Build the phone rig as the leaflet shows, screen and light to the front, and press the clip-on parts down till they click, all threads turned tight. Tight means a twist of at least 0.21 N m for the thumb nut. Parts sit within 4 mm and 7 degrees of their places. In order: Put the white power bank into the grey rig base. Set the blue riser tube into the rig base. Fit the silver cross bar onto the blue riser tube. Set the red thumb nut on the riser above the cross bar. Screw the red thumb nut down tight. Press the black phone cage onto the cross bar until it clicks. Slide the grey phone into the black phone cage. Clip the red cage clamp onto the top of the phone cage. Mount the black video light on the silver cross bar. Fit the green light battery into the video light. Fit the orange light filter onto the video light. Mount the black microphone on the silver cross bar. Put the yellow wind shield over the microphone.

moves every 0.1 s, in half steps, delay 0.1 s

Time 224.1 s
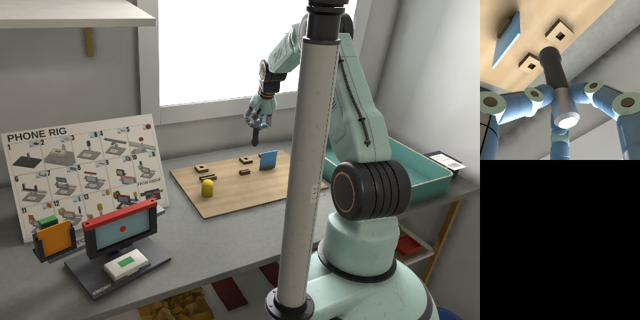C529 R525650581490592537436466569015t500485645i515509646m487508645e551544485

R441496410
R441496410498496500500
R442496413498494501500
R442496413496494501500
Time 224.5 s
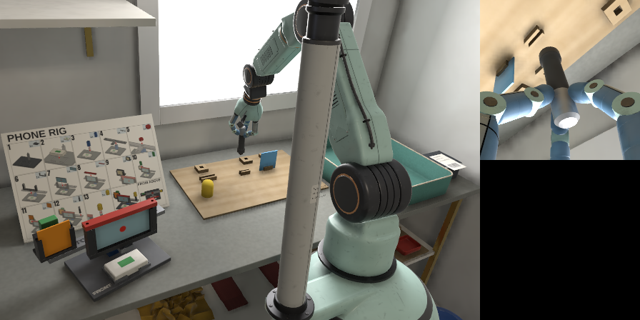C529 R513649564490593537434466567015t500485645i515509646m487508645e547537477

R442496413496494499500i462478465m535480470
R440496412498494500500
R440496412498494501500
R442496413498494501500
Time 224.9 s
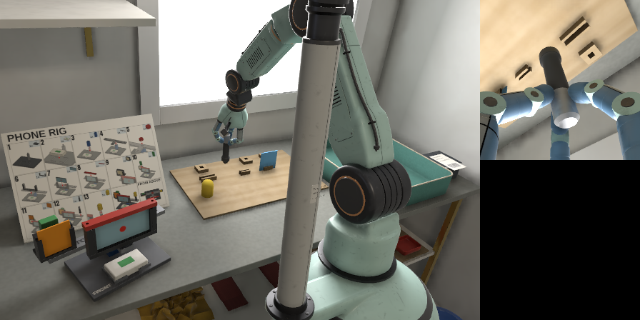C529 R499648544488593535431467564015t500485645i515509646m487508645e543532467

R440496414498494500500
R440496414498496500500
R440496412496496501500
R442496413496494501500
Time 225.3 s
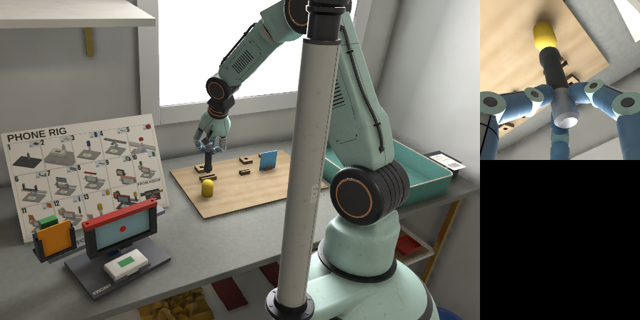C529 R484647523486593533428468562015t500485645i515509646m487508645e538528456

R440496412498494500500
R440496412498494501500
R441496410498494501500
R440496412498494501500
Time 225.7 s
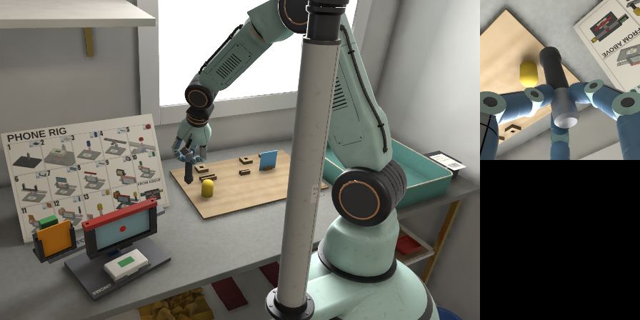C529 R471646503484594531426468559015t500485645i515509646m487508645e534527449

R440498414498494501500
R443502417498494501500
R448506424498494501500
R465516447
